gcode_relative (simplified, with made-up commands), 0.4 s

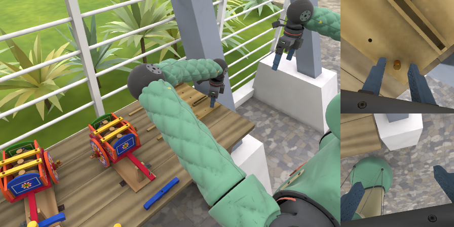R 450 -440 301, 0 0 -100, 0 -100 0, 110. L 673 -303 21, 0 0 -100, 50 -86 0, 36. Base. Camera 103 526 833, 54 -50 -67, -68 -73 0

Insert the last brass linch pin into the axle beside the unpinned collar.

T1 G91 G1 X-0.3 Y-0.1 Z0.1
T2 G91 G1 X0.1 Y0.4 Z-2.8 A0.0 B0.0 C0.0 S0.0
